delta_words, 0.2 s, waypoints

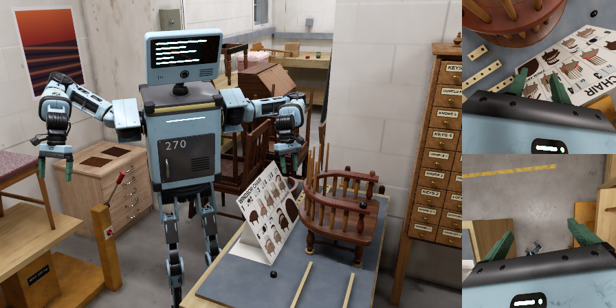R -681 601 1240, -9 94 -33, -96 0 28, 110. L 243 697 1457, 10 96 -26, -93 0 -35, 46. Base. Camera 1755, -1 39 92, 100 2 0

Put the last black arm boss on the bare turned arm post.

R right 0 L left 31 up 6 near 45 tipaway 0 B500500500
